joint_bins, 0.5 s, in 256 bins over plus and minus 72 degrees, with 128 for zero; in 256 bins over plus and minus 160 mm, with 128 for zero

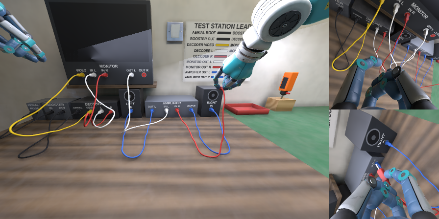R joints 98 61 -97 110 -123 57 100, 577 -210 999, 66 4 -75, -73 27 -63, 0, tips 0 18 96, 9 0 122, 0 -16 68, -11 0 123. L joints 98 98 -85 129 -98 51 42, 468 320 1088, 63 -20 -75, 71 -23 66, 0, tips 0 -18 96, 15 0 123, 0 17 67, -15 0 123. Torso joints 427. Base. Head 0 20. Camera 170 0 1060, 94 0 -34, 0 -100 0

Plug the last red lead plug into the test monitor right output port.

133 113 137 127 130 126 138 0 128 128 128 128 128 128 128 128 128 128 128 128 128 128 128 128 128 128 128 0 128 128 128 128 128 128 128 128 128 128 128 128 129 128 128 128 128 128
